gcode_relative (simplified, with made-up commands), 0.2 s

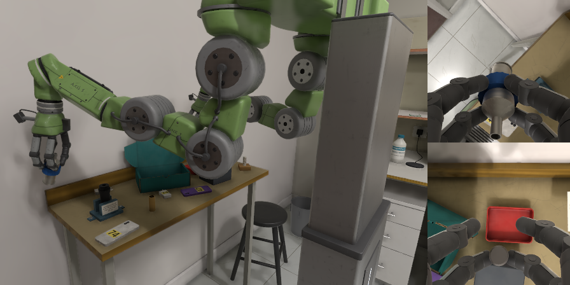R 670 -279 233, 35 2 -94, 4 -100 -1, 35, tips 18 -26 146, 18 25 147, -18 14 144, -18 -13 144. L 571 386 237, 14 5 -99, 68 -73 5, 14, tips 21 12 144, 18 -18 146, -18 -18 146, -18 17 146. Base. Camera -245 622 492, 64 -73 -25, -75 -66 2

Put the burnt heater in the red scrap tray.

T1 G91 G1 X1.6 Y-16.6 Z-43.3 A-0.2 B0.5 C-1.5 S34.9
T2 G91 G1 X0.0 Y0.0 Z0.0 A0.0 B0.0 C0.0 S0.4
